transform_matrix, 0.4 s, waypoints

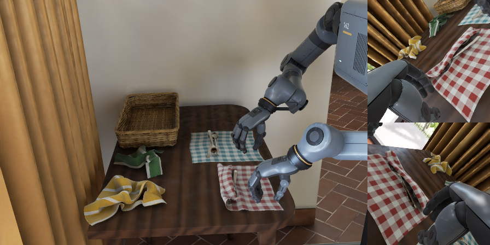R 419 -35 68, 8 2 -100, 94 34 8, 29, tips 17 24 123, 26 69 124, 6 69 124, -15 70 121. L 420 236 67, 7 -3 -100, -93 35 -7, 28, tips 17 -24 124, 26 -69 125, 6 -70 125, -15 -70 121. Base. Camera 647 1064 648, -1 -92 -40, -100 3 -4
right matrix: -0.336 0.939 0.078 0.419 0.942 0.336 0.016 -0.035 -0.011 0.079 -0.997 0.068; gripper: 0.029; thumb: 0.017 0.024 0.123; index: 0.026 0.069 0.124; middle: 0.006 0.069 0.124; ring: -0.015 0.070 0.121
left matrix: -0.353 -0.933 0.066 0.420 -0.936 0.352 -0.028 0.236 0.003 -0.072 -0.997 0.067; gripper: 0.028; thumb: 0.017 -0.024 0.124; index: 0.026 -0.069 0.125; middle: 0.006 -0.070 0.125; ring: -0.015 -0.070 0.121
base: 0.000 0.000 0.000

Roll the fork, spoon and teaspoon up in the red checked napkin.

right matrix: -0.583 0.811 0.048 0.405 0.812 0.583 0.017 -0.026 -0.014 0.049 -0.999 0.066; index: 0.026 0.068 0.124; ring: -0.014 0.070 0.121
left matrix: -0.597 -0.801 0.036 0.404 -0.802 0.596 -0.028 0.225 0.001 -0.046 -0.999 0.065; gripper: 0.029; thumb: 0.017 -0.025 0.124; index: 0.025 -0.069 0.125; ring: -0.014 -0.070 0.121
